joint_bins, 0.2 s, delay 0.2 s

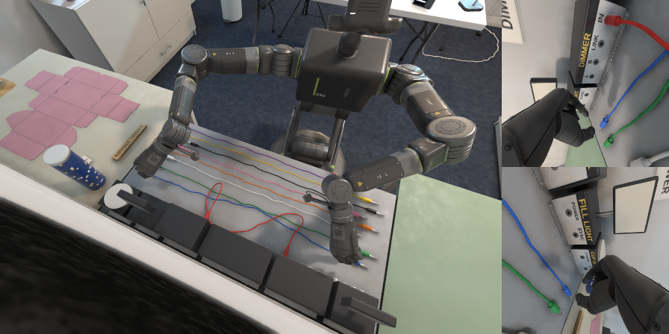R joints 120 67 -112 84 45 -64 22, 609 -590 62, -7 -66 -75, 99 -10 0, 11, tips 15 28 124, 15 66 125, 7 43 74, -10 40 66, -21 39 59. L joints 121 14 -116 78 57 -80 48, 687 155 63, 9 66 -74, -99 13 0, 11, tips 15 -28 125, 15 -65 125, 7 -43 74, -10 -40 66, -22 -39 59. Torso joints 135. Base. Camera 870 -75 789, -46 -18 -87, -31 95 -3

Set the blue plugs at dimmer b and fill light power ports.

120 128 127 121 125 137 132 28 128 128 128 128 128 128 128 128 128 128 128 128 128 128 128 123 131 123 128 124 134 132 29 128 128 128 128 128 128 128 128 128 128 128 128 128 128 128 128 128 128 128
